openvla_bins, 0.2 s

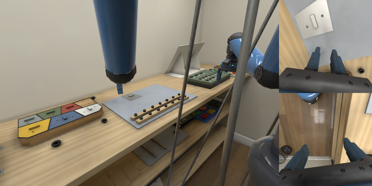R 488 -49 769, 6 92 38, -78 -19 60, 94. L -112 -14 815, 6 93 37, 22 35 -91, 30. Base. Camera 364, -6 -92 -38

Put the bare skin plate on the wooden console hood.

128 128 128 128 128 128 255 155 120 154 125 78 109 82 128 128 128
